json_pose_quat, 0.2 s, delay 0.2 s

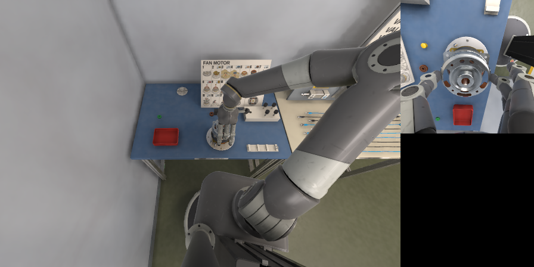R 450 138 143, -1 1 -100, -97 -22 0, 107, tips 0 -70 176, 30 95 176, 0 60 178, -30 95 176. Base. Camera 3 170 873, 46 10 -88, 21 -98 0
{"arm": {"position": [0.450, 0.138, 0.143], "rotation": [0.003, -0.783, 0.623, 0.007], "gripper": 0.107, "thumb": [0.000, -0.070, 0.176], "index": [0.030, 0.095, 0.176], "middle": [0.000, 0.060, 0.178], "ring": [-0.030, 0.095, 0.176]}, "base": [0.000, 0.000, 0.000]}

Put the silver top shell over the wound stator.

{"arm": {"position": [0.450, 0.138, 0.130], "rotation": [-0.001, -0.783, 0.622, 0.010], "gripper": 0.092, "thumb": [0.000, -0.044, 0.177], "middle": [0.000, 0.024, 0.173], "ring": [-0.030, 0.096, 0.176]}}
